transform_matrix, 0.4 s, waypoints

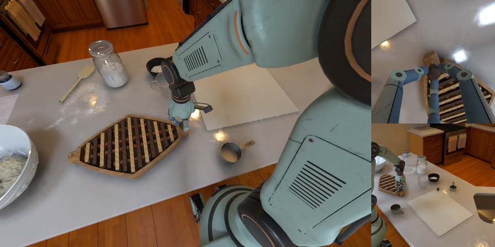R 330 113 98, -3 1 -100, -49 87 2, 23, tips 0 -19 146, 20 8 149, -14 11 148. Base. Camera 37 190 596, 49 -15 -86, -30 -96 0
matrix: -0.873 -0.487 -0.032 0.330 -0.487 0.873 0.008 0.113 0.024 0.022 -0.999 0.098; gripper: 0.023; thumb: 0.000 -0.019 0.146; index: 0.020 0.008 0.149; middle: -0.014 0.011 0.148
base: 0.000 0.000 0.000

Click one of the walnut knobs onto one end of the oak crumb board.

matrix: -0.872 -0.485 -0.061 0.333 -0.487 0.873 0.018 0.109 0.045 0.045 -0.998 0.089; gripper: 0.008; thumb: 0.000 -0.014 0.144; index: 0.009 0.005 0.145; middle: -0.001 0.006 0.142
